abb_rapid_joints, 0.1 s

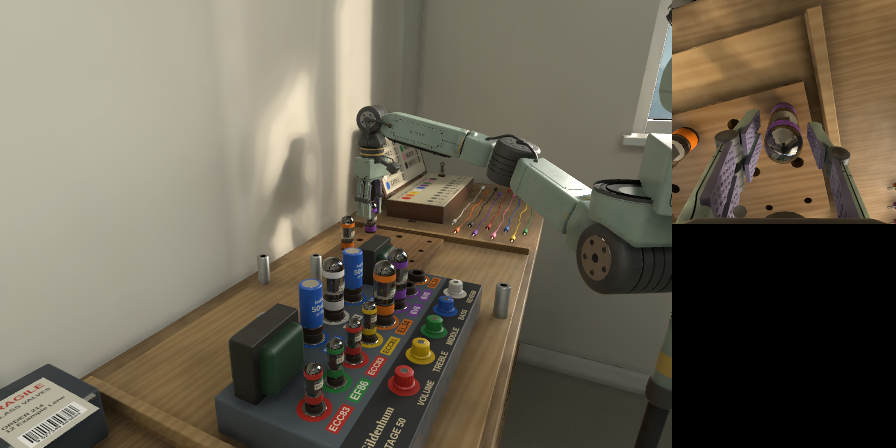R joints 59 102 -82 60 -83 103 -163, 788 -304 92, 0 0 -100, -25 -97 0, 48. Torso joints 607. Base. Camera 339 727 432, 45 -83 -32, -88 -47 -1
MoveAbsJ [59.1,102.1,-82.3,59.8,-83.2,102.6,-163.0], vmax, fine, tool0;
g_MoveTo 47.7;
Set_torso [607.0];
Set_base [0.0,0.0,0.0];

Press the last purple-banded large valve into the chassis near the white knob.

MoveAbsJ [59.1,101.9,-82.3,59.9,-83.2,102.5,-162.9], vmax, fine, tool0;
Set_base [-0.1,0.1,0.0];
